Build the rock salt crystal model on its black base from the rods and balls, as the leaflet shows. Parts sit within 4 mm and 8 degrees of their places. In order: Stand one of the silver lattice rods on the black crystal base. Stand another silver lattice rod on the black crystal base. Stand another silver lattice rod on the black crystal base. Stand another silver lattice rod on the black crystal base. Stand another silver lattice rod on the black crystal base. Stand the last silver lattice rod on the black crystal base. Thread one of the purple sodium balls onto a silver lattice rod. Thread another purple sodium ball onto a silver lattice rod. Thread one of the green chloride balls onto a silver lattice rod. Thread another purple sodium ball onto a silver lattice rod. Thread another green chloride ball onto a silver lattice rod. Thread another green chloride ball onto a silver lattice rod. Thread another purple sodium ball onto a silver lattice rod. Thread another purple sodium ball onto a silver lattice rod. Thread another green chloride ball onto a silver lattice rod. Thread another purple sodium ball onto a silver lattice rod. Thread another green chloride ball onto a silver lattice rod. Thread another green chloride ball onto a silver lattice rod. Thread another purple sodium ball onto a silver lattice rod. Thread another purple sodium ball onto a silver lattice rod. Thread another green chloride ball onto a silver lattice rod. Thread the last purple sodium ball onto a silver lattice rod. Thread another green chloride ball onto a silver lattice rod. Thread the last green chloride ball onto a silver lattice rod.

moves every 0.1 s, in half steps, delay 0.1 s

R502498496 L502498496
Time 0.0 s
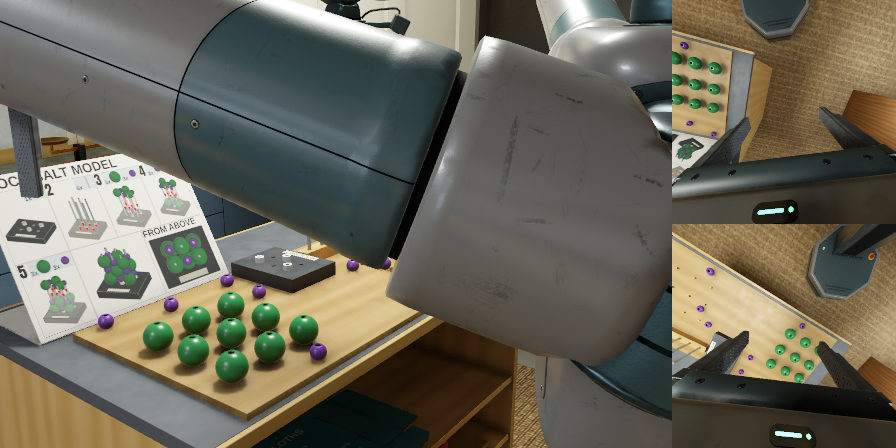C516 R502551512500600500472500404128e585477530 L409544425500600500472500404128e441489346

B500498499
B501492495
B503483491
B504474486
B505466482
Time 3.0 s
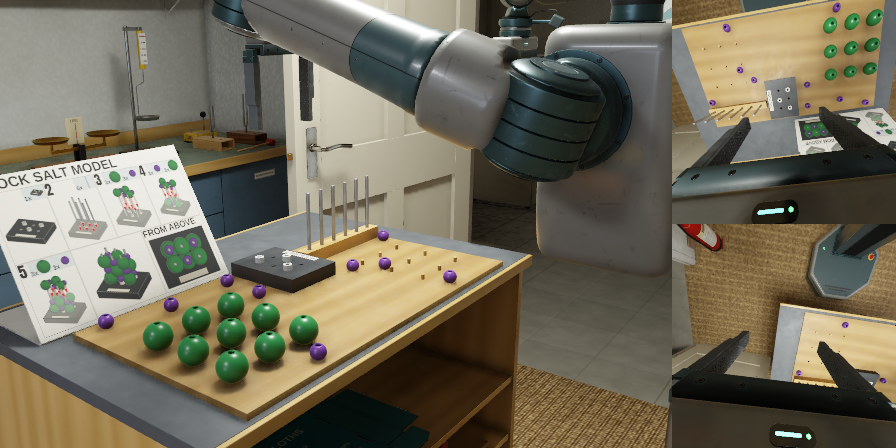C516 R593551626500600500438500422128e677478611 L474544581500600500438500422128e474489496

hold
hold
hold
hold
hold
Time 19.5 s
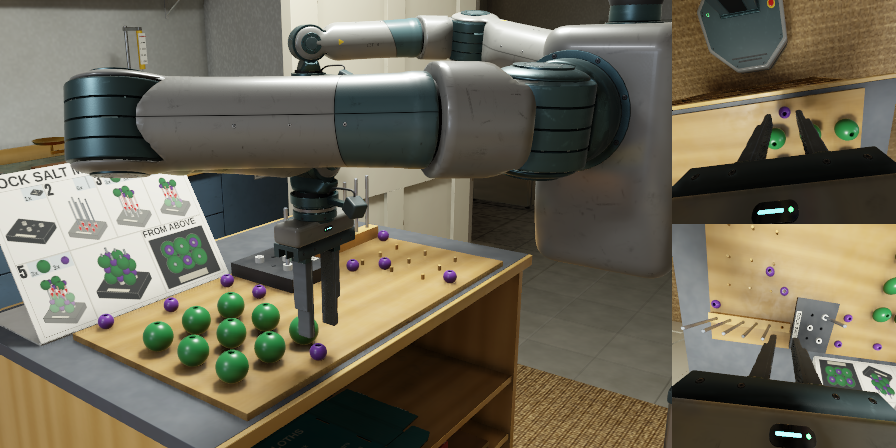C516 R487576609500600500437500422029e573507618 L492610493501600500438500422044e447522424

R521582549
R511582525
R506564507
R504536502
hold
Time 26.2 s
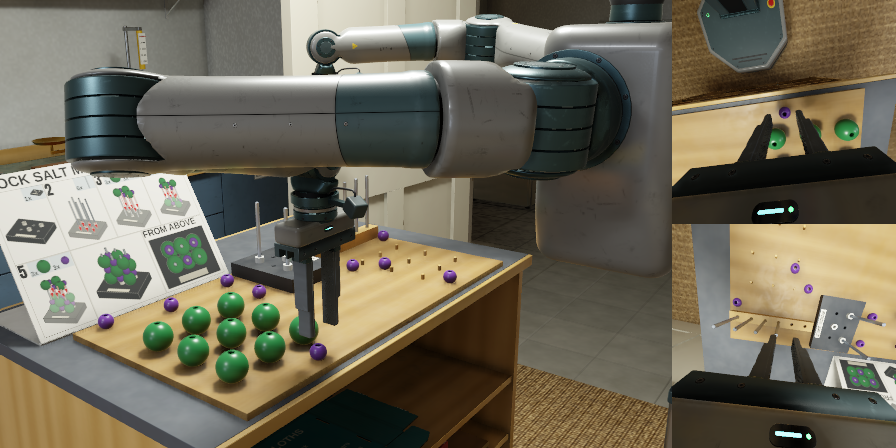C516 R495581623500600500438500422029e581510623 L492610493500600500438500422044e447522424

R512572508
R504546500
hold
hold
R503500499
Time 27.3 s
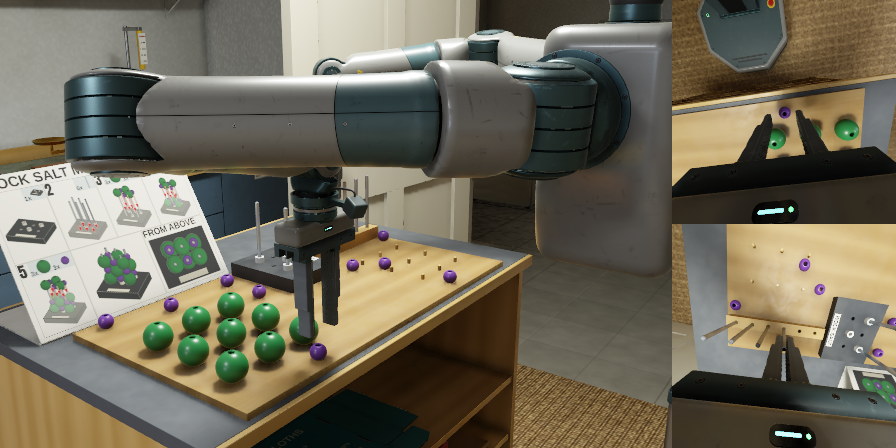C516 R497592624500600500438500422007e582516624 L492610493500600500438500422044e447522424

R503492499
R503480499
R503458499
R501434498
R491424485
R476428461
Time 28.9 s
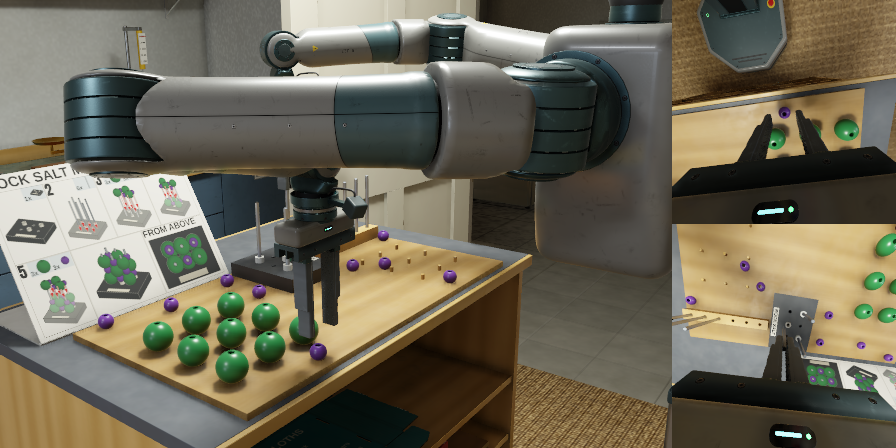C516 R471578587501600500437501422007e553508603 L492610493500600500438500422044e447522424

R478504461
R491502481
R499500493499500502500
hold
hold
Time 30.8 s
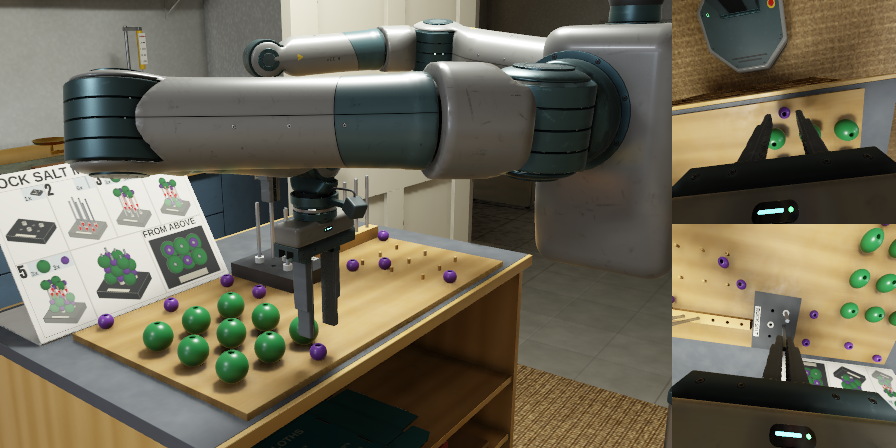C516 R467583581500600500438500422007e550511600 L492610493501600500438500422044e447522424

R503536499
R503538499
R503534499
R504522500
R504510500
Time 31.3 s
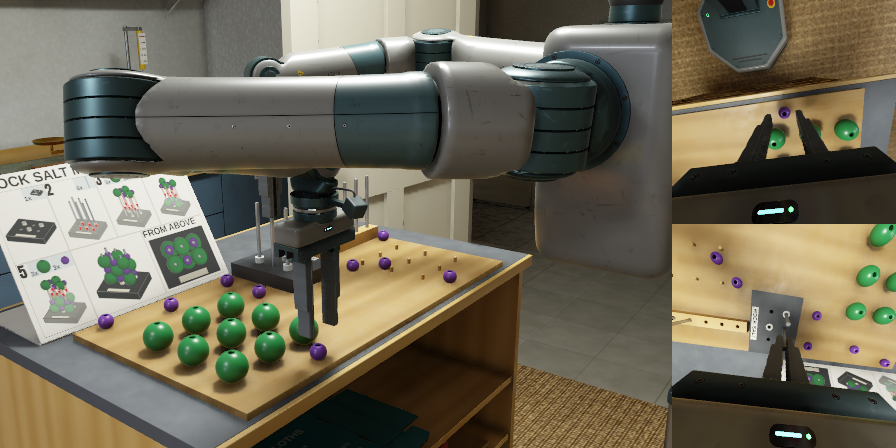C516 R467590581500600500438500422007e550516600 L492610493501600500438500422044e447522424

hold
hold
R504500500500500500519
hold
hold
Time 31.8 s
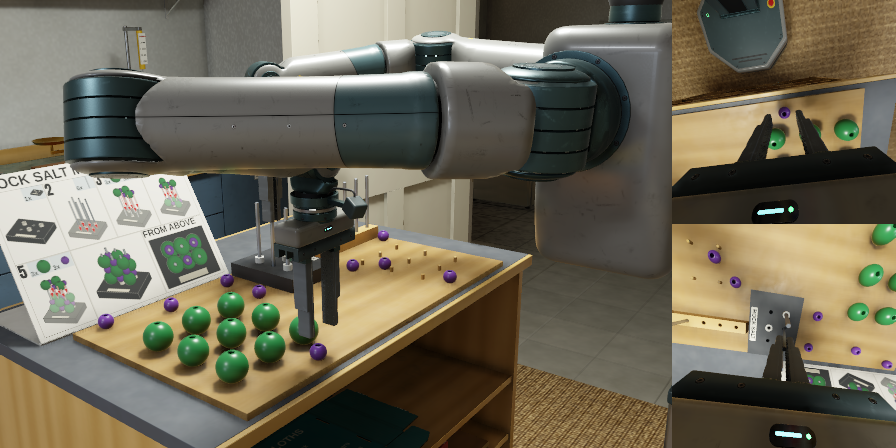C516 R467591581500600500438500422025e550516600 L492610493501600500438500422044e447522424

hold
R502494501
R502484501
R502468501
R505444502
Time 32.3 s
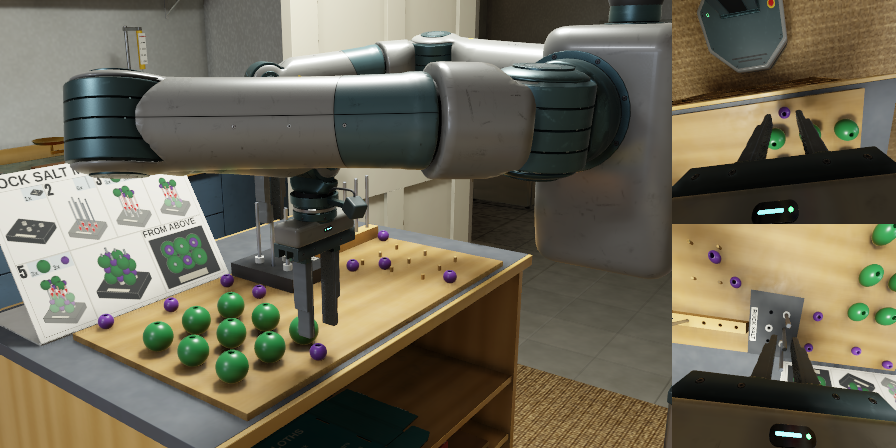C516 R467590581500600500438500422026e550515600 L491610493501600500438500422044e447522424

R509424509
R524412529
R542412552
R559424578
R570442593500500500503e566466552
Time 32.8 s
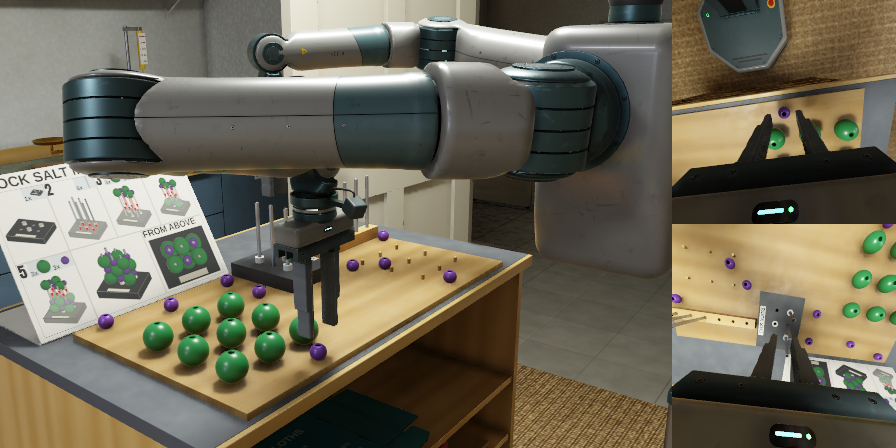C516 R470575586500600500438500422026e556506605 L491610493501600500438501422044e447522424

R576462603
R579480606
R581492607
R580502609
R580512609
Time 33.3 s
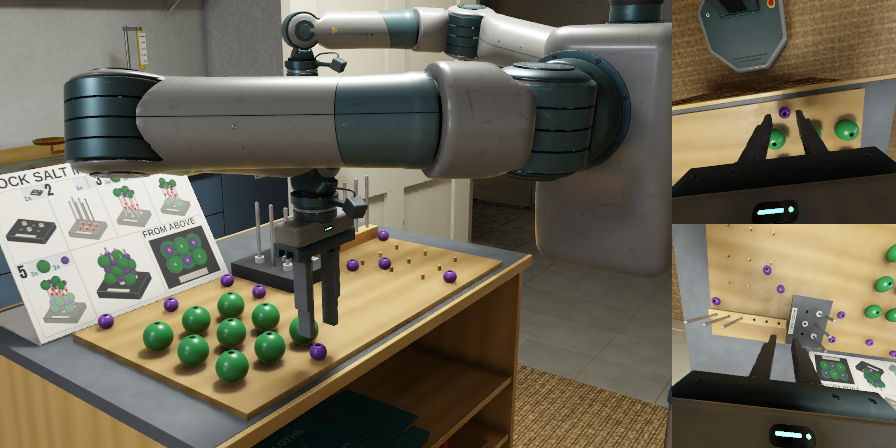C516 R484569605500600500438500422029e570503615 L492610493501600500438500422044e447522424

R579524606
R574542598
R566562587
R548584564
R532596541e518548515
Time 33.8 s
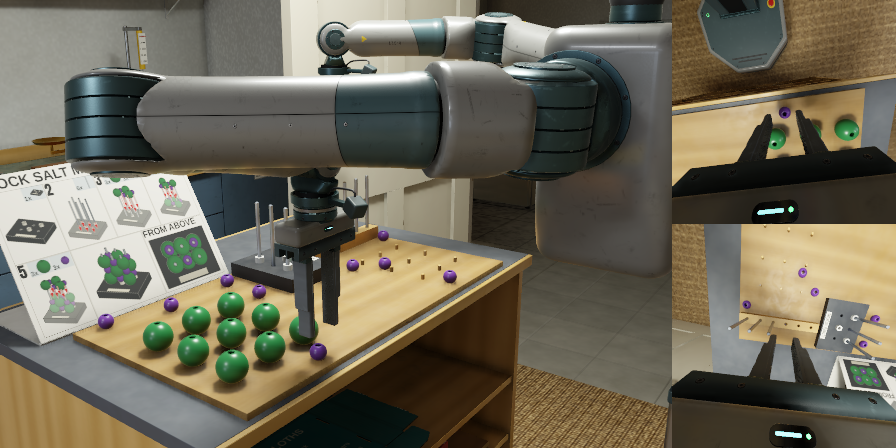C516 R501577629500600500438500422029e587510626 L492610493500600500438500422044e447522424

R516584518
R507560508
R504532500
hold
hold
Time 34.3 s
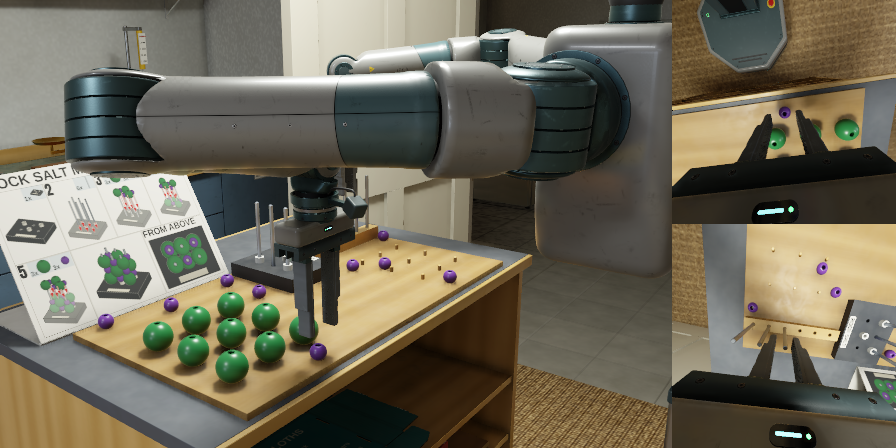C516 R503591632500600500438500422029e588516627 L492610493501600500438500422044e447522424

hold
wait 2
R501498498
R500498496
hold
R500498496
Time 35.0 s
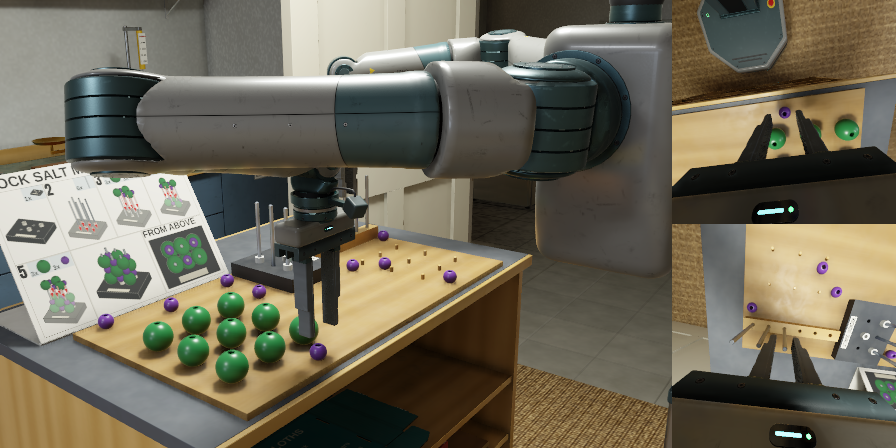C516 R503592632500600500438500422029e588516627 L492610493500600500438500422044e447522424

hold
hold
hold
R503498499500500500471
hold
hold
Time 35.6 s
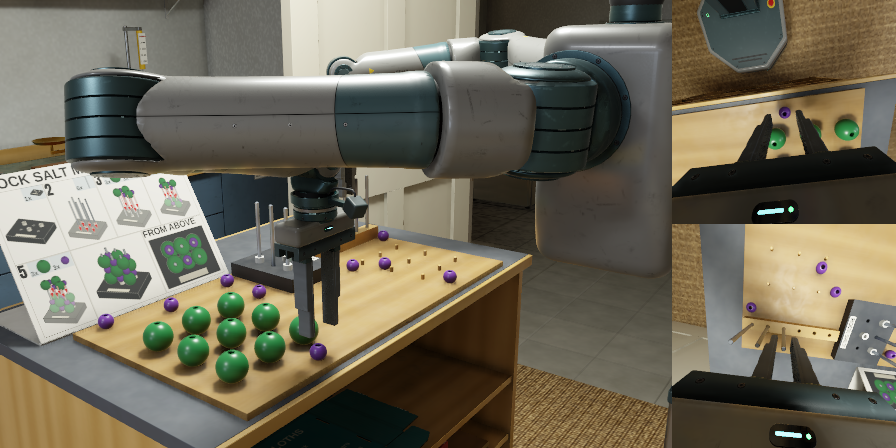C516 R503592632500600500438500422007e588516627 L492610493500600500438500422044e447522424

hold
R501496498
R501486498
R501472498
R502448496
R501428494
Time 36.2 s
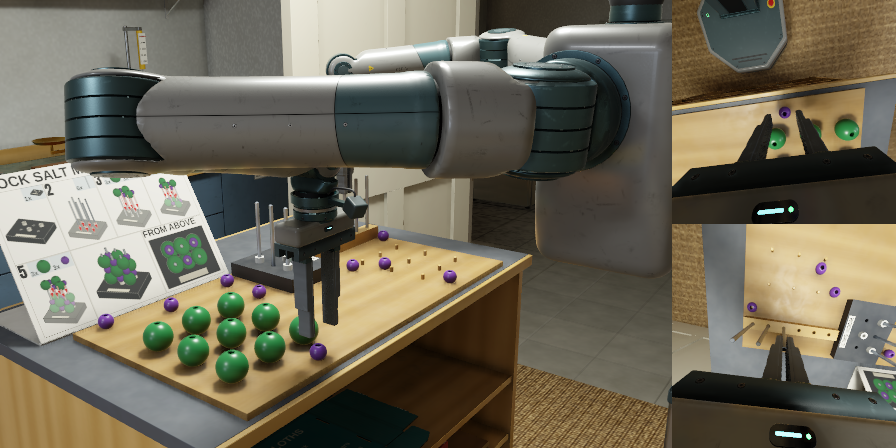C516 R503588632500600500438500422007e588514627 L492610493501600500438500422044e447522424

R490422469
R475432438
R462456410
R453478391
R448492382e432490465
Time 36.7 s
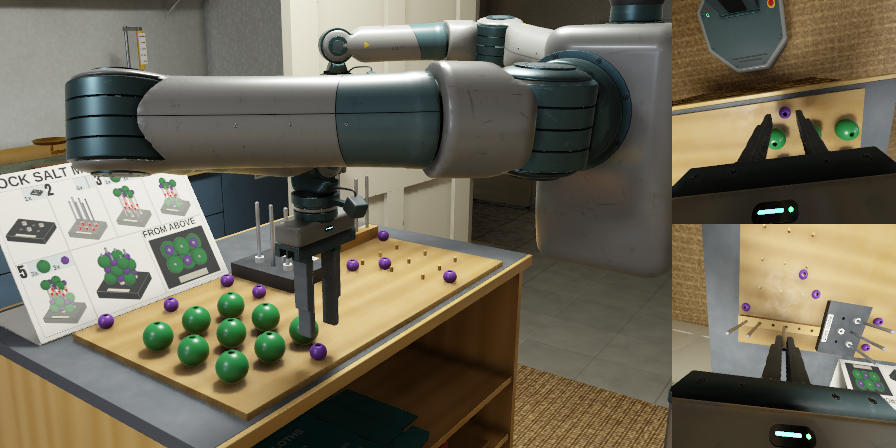C516 R499577622500600500438500422008e585509625 L492610493500600500438500422044e447522424

R446500377e428494461
R448504377e427496458
R448508377e424502454
R450510383e431502453
R454510393
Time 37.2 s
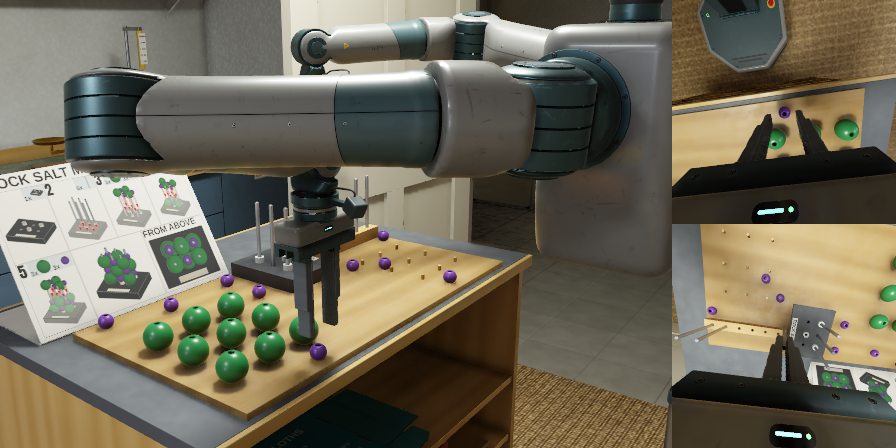C516 R486577594500600500438500422007e568507615 L492610493500600500438500422044e447521424

R464508415
R475504438
R488502464
hold
hold
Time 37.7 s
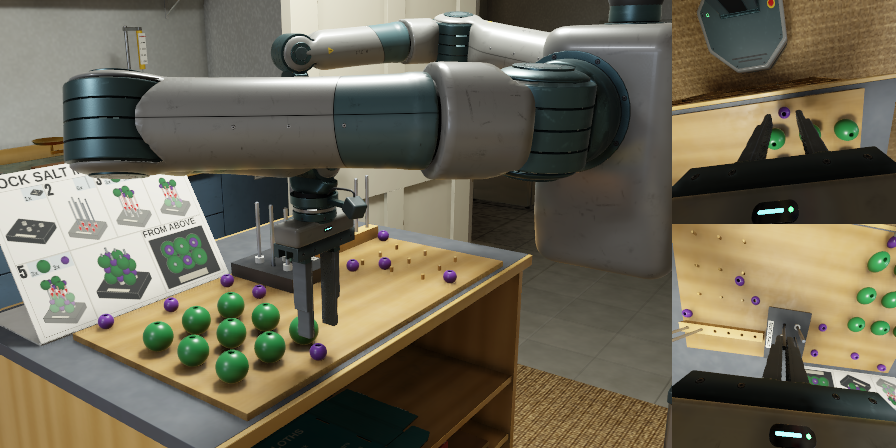C516 R480579582500600500438500422007e561507609 L492610493501600500438500422044e447522424

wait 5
R504498502
hold
hold
R505502502
R505508502
R505516502
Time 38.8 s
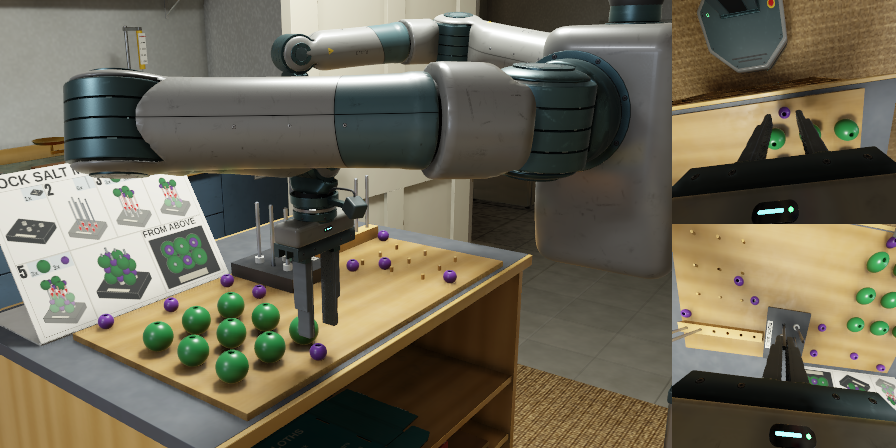C516 R480580582500600500438500422007e561507610 L492610493501600500438500422044e447522424

R504522502
R502526501
R503528499
R503532499
R503534499
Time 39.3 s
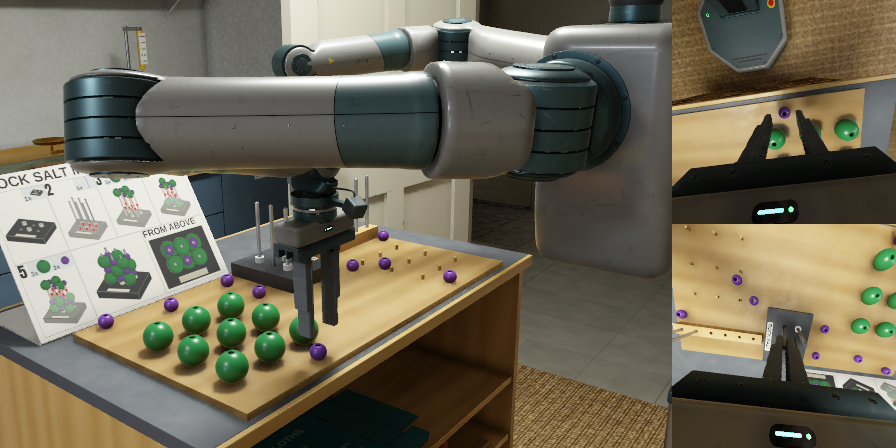C516 R480585582500600500438500422007e561511610 L492610493501600500438500422044e447522424

R504536502
R504532500
R504522500
hold
R504508500
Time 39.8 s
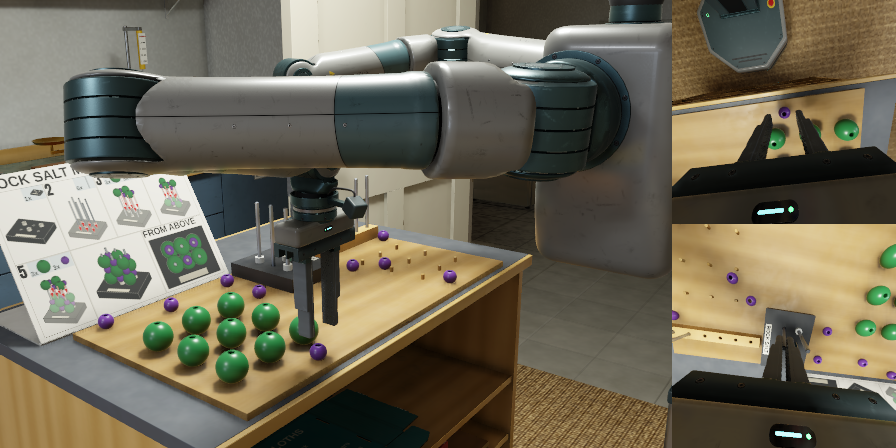C516 R480590582500600500438500422007e561514610 L492610493500600500438500422044e447522424

hold
hold
R504508502500500500519
hold
hold
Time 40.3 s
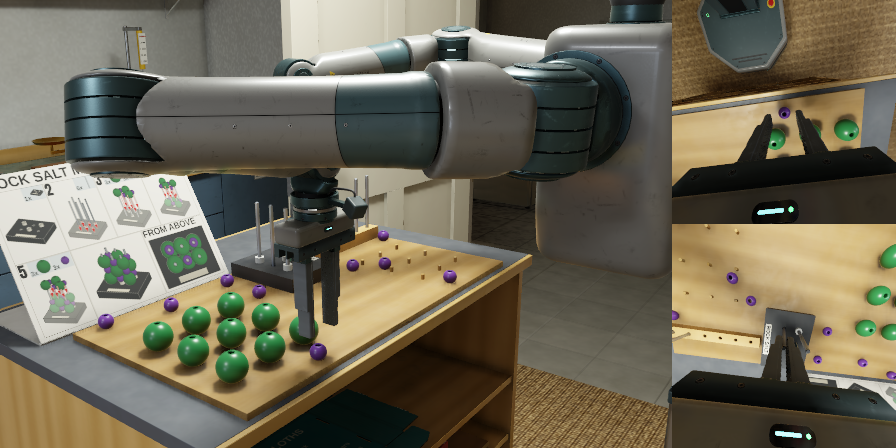C516 R481591582500600500438500422026e561514610 L492610493501600500438500422044e447522424

hold
R503488497
R503476499
R505452502
R507424510
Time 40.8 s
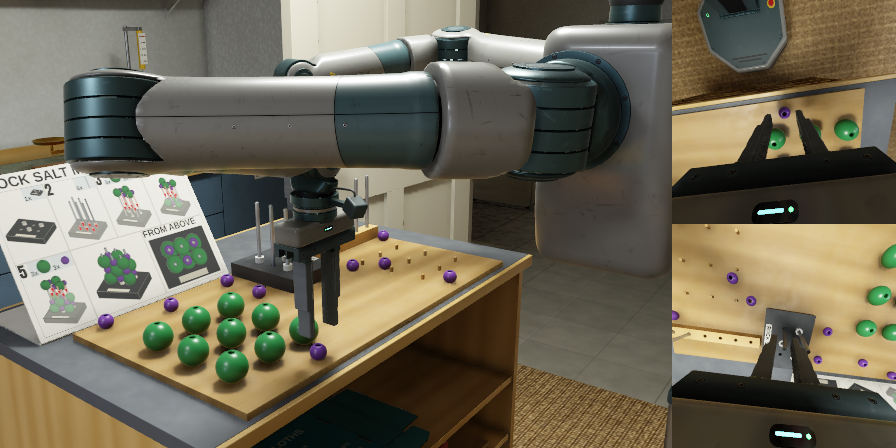C516 R481589582500600500438500422026e561513611 L492610493501600500438500422044e447522424

R516406527
R529402553
R543416579
R554438599e559472535
R561462611500500500503e563484540
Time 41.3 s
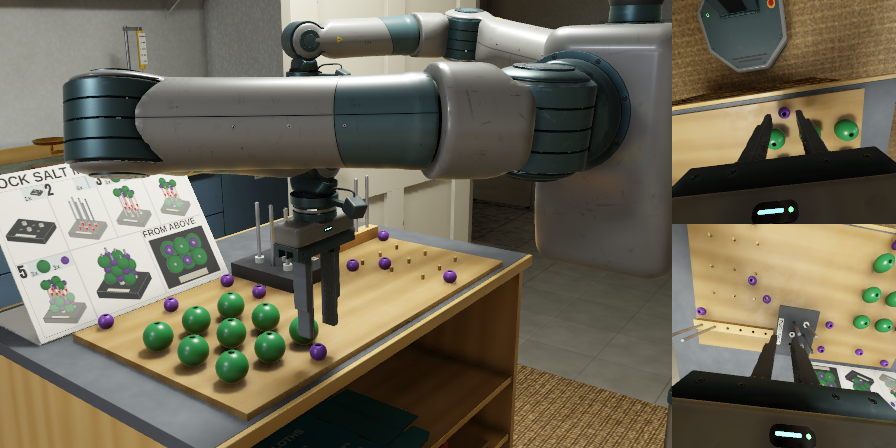C516 R485572592499600500438500422026e567505613 L492610493501600500438500422044e447522424

R563480617e565496541
R562492619e566504539
R564500619
R562508619
R563518617501500498500
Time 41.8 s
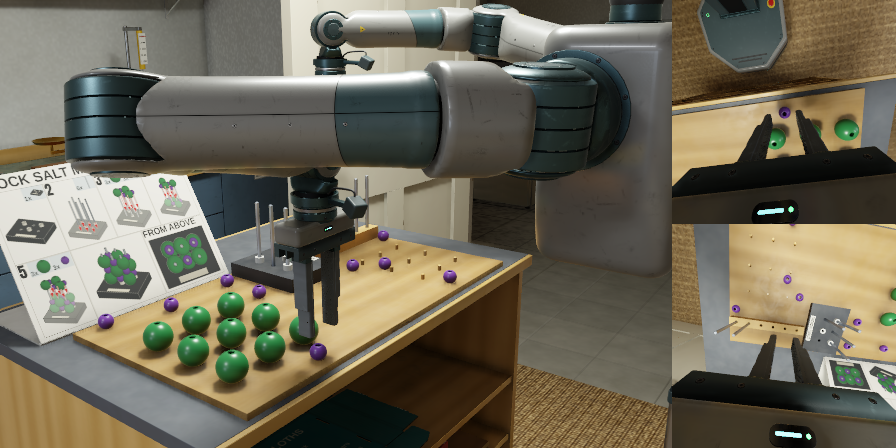C516 R499569619499600500438499422029e585504624 L492610493501600500438500422044e447522424

R559534612
R556552604
R545572584
R533592557
R519590531
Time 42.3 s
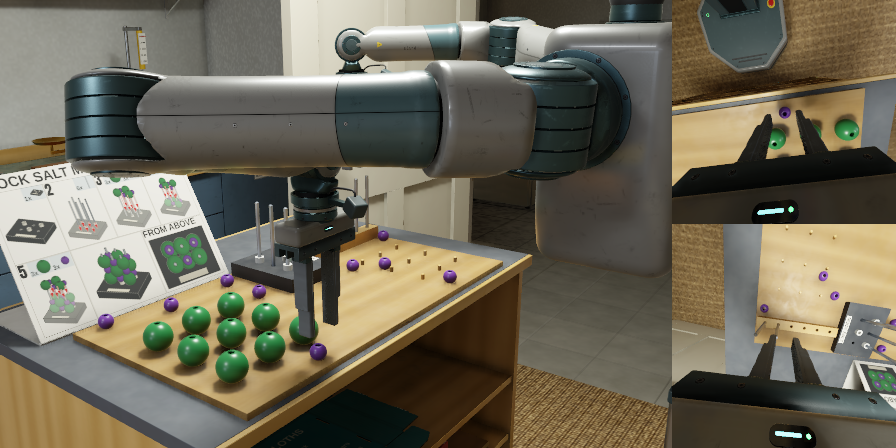C516 R509581639500600499438500422029e594512629 L492610493500600500438500422044e447522424

R509574513
R503546503
hold
hold
hold
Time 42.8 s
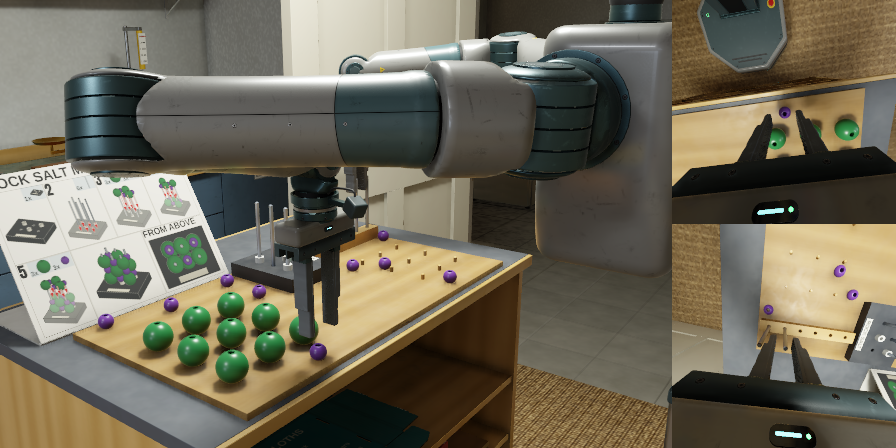C516 R510591641500600500438500422029e595517629 L492610493500600500438500422044e447522424

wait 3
R502498496
R500498496
hold
R501498498
hold
hold
R503498499500500500471
hold
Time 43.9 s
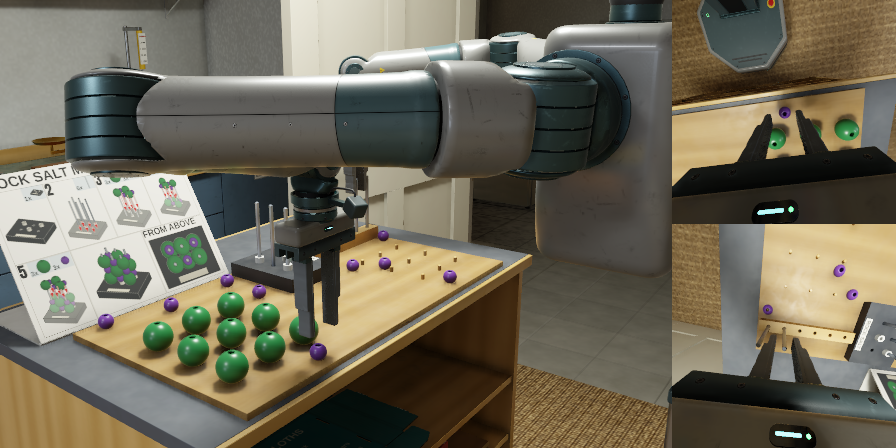C516 R510591640500600500438500422029e594517629 L492610493500600500438500422044e447522424

hold
hold
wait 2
R501492498
R501480498
R501456498e494474495
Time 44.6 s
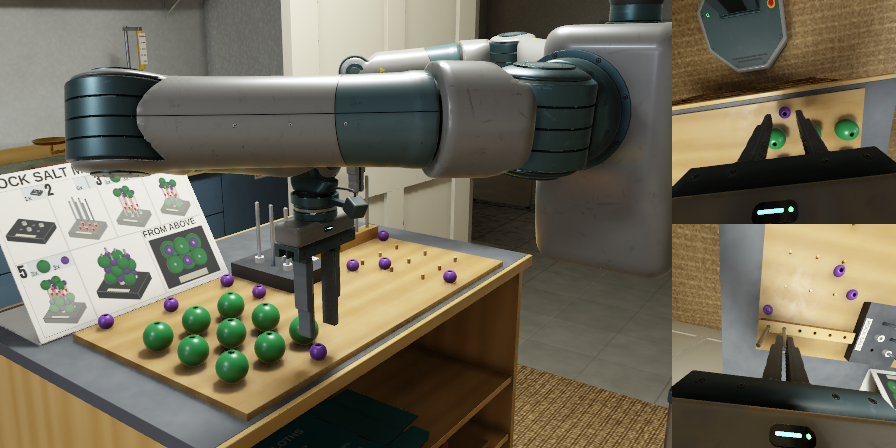C516 R510591640500600500438500422007e594517629 L492610493500600500438500422044e447522424

R502430496
R488414483
R467414461
R443428437
R426450420
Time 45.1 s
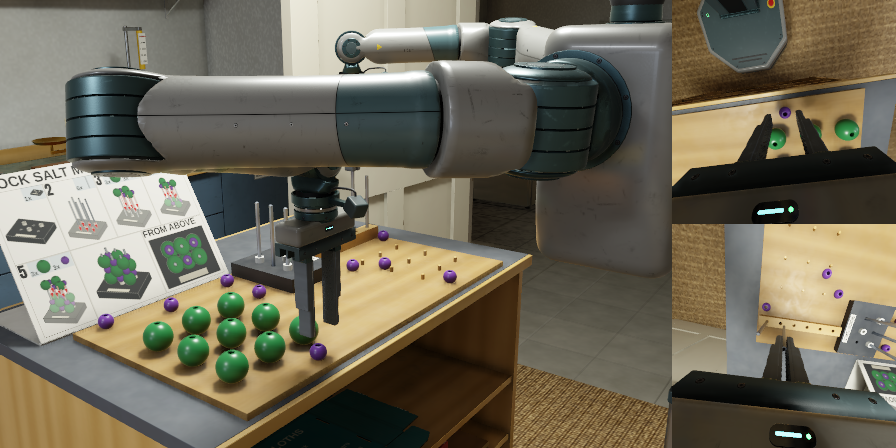C516 R507577637500600500438500422007e593510628 L492610493500600500438500422044e447522424

R415466411
R413478406
R412488405
R412496403
R412506405e404504436
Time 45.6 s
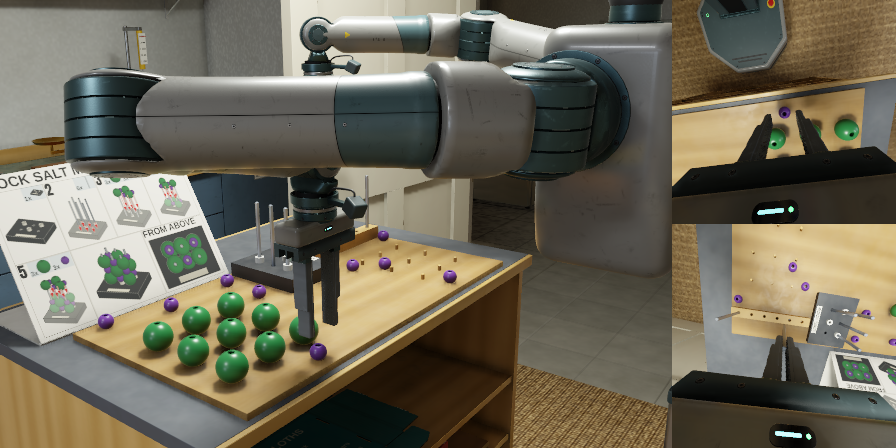C516 R487571617501600500438500422007e572506617 L492610493500600500438500422044e447522424

R412514405e406504431
R416522409e411514431
R423530414e417522431
R436532429
R453528448
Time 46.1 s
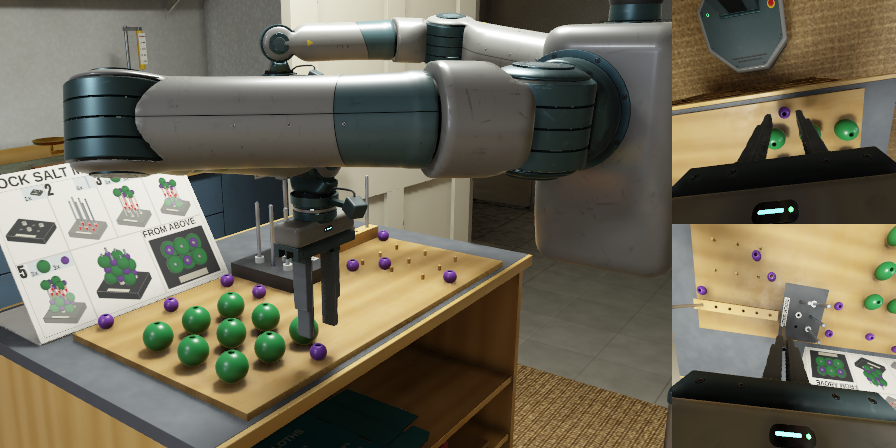C516 R469576598501600500438501422007e554508604 L491610493500600500438500422044e447522424

R475518469
R489508486
hold
hold
hold
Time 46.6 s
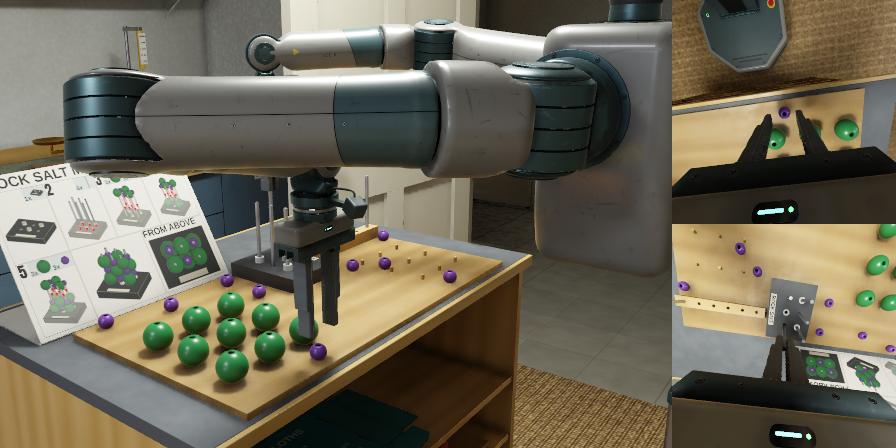C516 R465579594500600500438500422007e550510600 L492610493501600500438500422044e447522424

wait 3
R506498501
hold
R505498502
hold
hold
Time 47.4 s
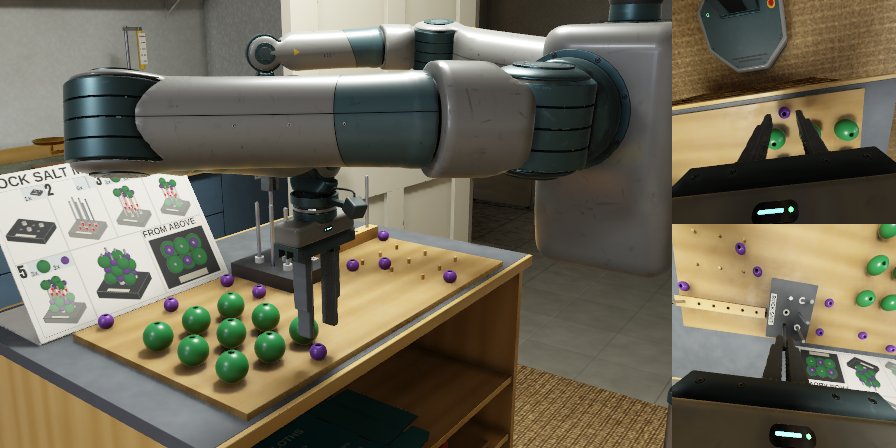C516 R465579595500600500438500422007e551510600 L492610493501600500438500422044e447522424

R504498500
hold
R504500500
R503504497
R503512497
R503520497
R503524499
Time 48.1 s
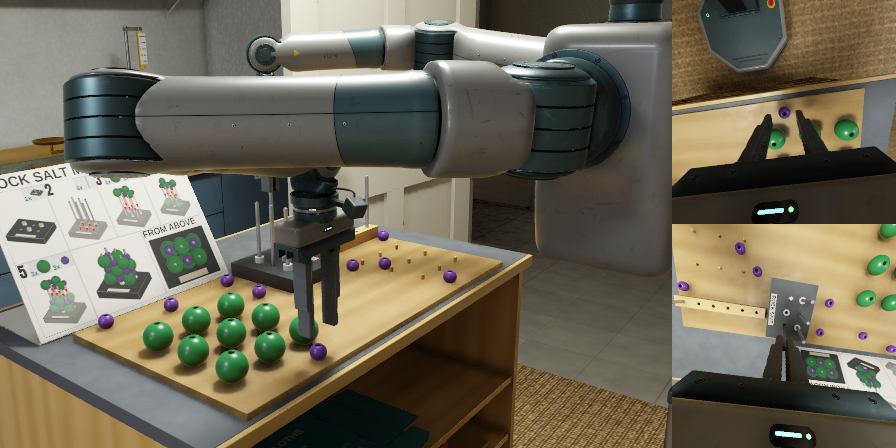C516 R465580594500600500438500422007e551511600 L492610493501600500438500422044e447522424

R503528499
R503530499
R504534500
R504534500
R504534500
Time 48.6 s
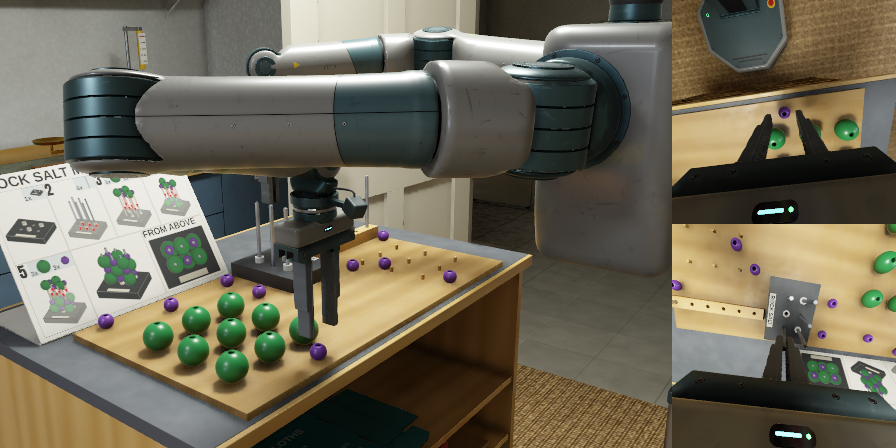C516 R465586594500600500438500422007e550514601 L492610493501600500438500422044e447522424

R504526500
hold
R502504501
hold
hold
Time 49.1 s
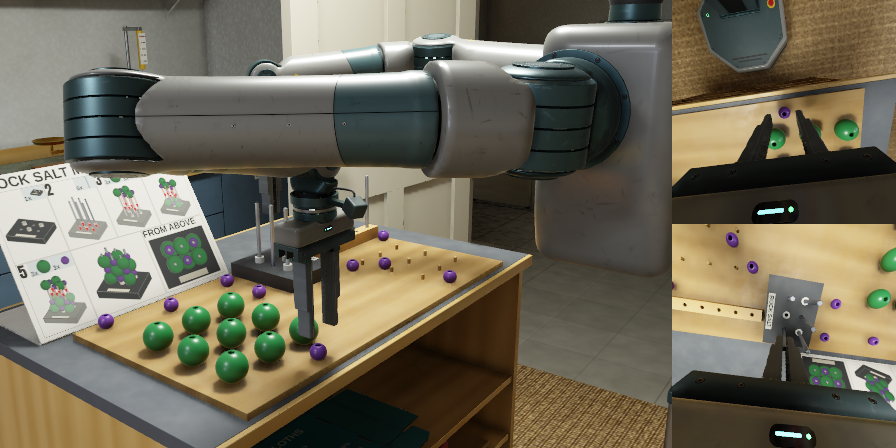C516 R465591594500600500438500422007e550517601 L492610493501600500438500422044e447522424

hold
R504500500499500502519
hold
hold
hold
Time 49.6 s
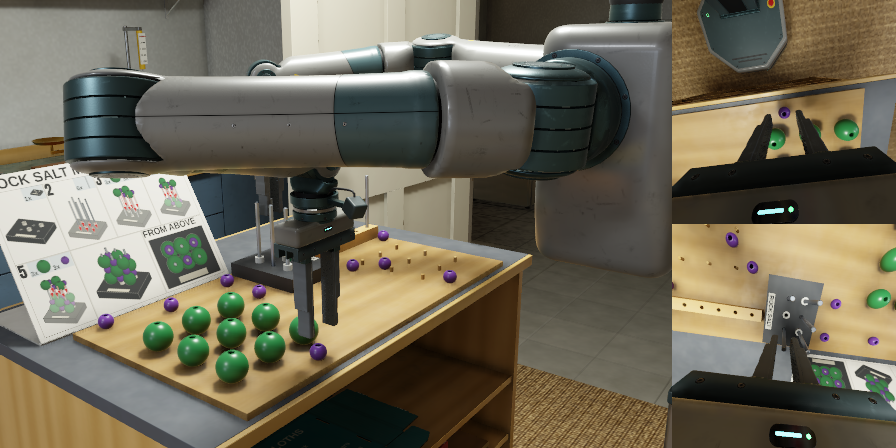C516 R465591594500600500438500422026e550517601 L491610493501600500438500422044e447522424

R502488501
R502474501
R505448502
R512418508
R531404528
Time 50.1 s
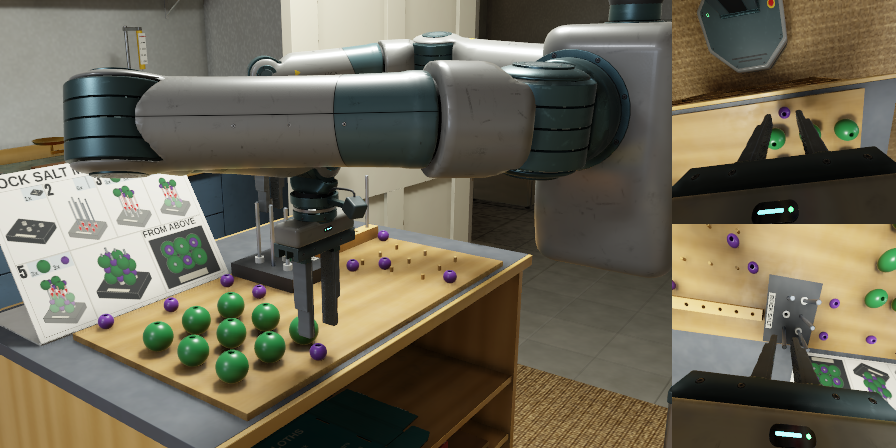C516 R465586595500600500438500422026e551513601 L491610493501600500438500422044e447522424

R557410554
R582428581
R594448598
R600464603500500500503
R601476606e591488561
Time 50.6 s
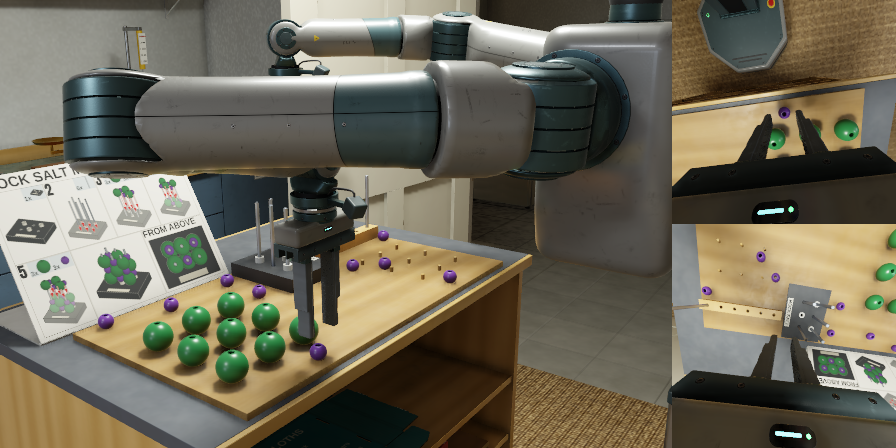C516 R478571608499600500438500422026e566506613 L492610493501600500438500422044e447522424

R604484605e591492557
R604492605e589498551
R604500605
R603508606
R600524603
